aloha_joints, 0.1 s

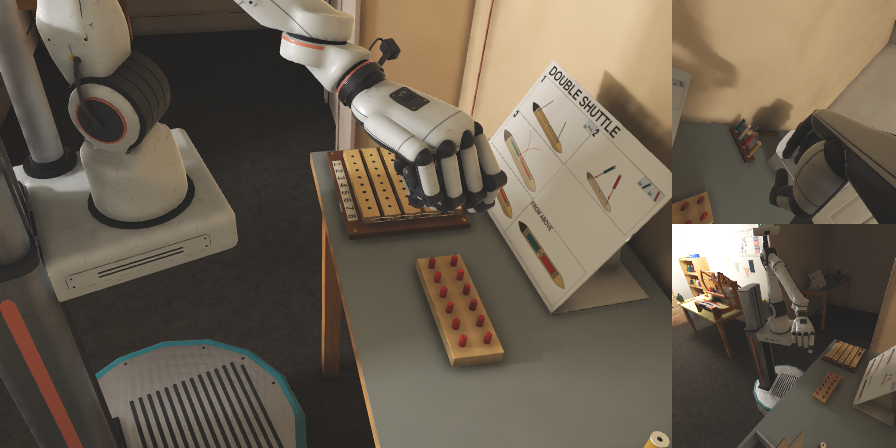R joints 38 -15 143 -109 31 109, 395 -385 313, 14 -39 -91, 35 -84 41, 9, tips 24 45 155, 25 88 157, 9 62 105, -14 57 94, -31 55 85. Torso joints 578. Camera -36 -864 834, 35 67 -66, 89 -46 2
[0.661, -0.255, 2.493, -1.905, 0.549, 1.907, 0.07, 0.024, 0.045, 0.155, 0.025, 0.088, 0.157, 0.009, 0.062, 0.105, -0.014, 0.057, 0.094, -0.031, 0.055, 0.085, 0.578]

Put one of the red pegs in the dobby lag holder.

[0.517, -0.176, 2.445, -1.761, 0.628, 1.690, 0.07, 0.025, 0.045, 0.155, 0.025, 0.088, 0.157, 0.009, 0.062, 0.106, -0.014, 0.057, 0.094, -0.030, 0.056, 0.084, 0.578]
